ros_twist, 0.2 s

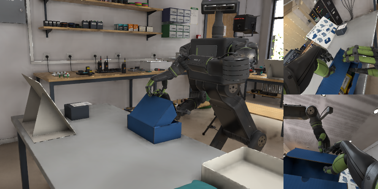R 373 -30 921, 87 49 6, 4 -19 98, 60, tips 15 9 125, 21 84 126, 4 85 125, -12 85 121, -28 87 109. L 414 5 966, 16 -12 -98, -81 55 -20, 24, tips 16 -30 123, 21 -68 125, 4 -70 125, -12 -71 122, -27 -73 109. Base. Camera 1013 1016 1202, -45 -87 -20, -89 46 1

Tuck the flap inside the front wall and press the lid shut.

right_twist: {linear: {x: 0.052, y: 0.021, z: 0.007}, angular: {x: 0.00, y: 0.00, z: 0.00}}
right_gripper: {position: 0.060}
right_thumb: {thumb_x: 0.000, thumb_y: 0.000, thumb_z: 0.000}
right_index: {index_x: 0.000, index_y: 0.000, index_z: 0.000}
right_middle: {middle_x: 0.000, middle_y: 0.000, middle_z: 0.000}
right_ring: {ring_x: 0.000, ring_y: 0.000, ring_z: 0.000}
right_little: {little_x: 0.000, little_y: 0.000, little_z: 0.000}
left_twist: {linear: {x: -0.003, y: -0.004, z: -0.032}, angular: {x: -0.01, y: -0.03, z: 0.00}}
left_gripper: {position: 0.018}
left_thumb: {thumb_x: -0.001, thumb_y: 0.006, thumb_z: 0.003}
left_index: {index_x: 0.000, index_y: 0.007, index_z: -0.001}
left_middle: {middle_x: -0.003, middle_y: 0.006, middle_z: -0.001}
left_ring: {ring_x: 0.000, ring_y: 0.000, ring_z: 0.000}
left_little: {little_x: 0.000, little_y: 0.000, little_z: 0.000}
cmd_vel: {linear: {x: 0.000, y: 0.000}, angular: {z: 0.00}}
